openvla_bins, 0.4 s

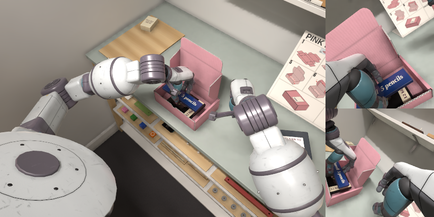R 241 -9 905, 10 38 92, 15 -92 36, 30, tips 21 33 153, 30 83 155, 6 83 154. L 78 -60 1101, 7 57 82, -70 61 -37, 40, tips 21 -25 153, 30 -85 155, 5 -85 155. Base. Camera 1780, -7 -56 -82

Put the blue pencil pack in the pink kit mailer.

128 128 128 128 128 128 65 128 128 128 128 128 128 128 128 128 140 147 169 128 128 128 53 128 128 128 128 128 128 128 128 128 128 128 128
